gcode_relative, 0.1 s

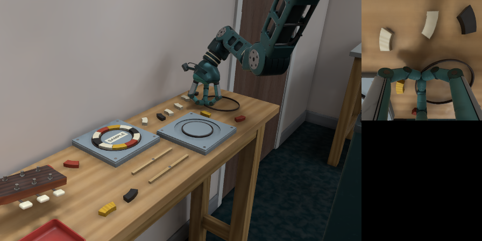R 423 -205 11, 0 0 -100, -56 -83 0, 2, tips 0 -11 137, 8 4 136, -7 4 137. Base. Camera -85 801 508, 46 -77 -45, -85 -53 3

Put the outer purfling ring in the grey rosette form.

G91 G1 X-0.1 Y2.9 Z12.3 A0.0 B0.0 C-0.7 S0.0
M100 (thumb) 0.0 0.8 -1.2
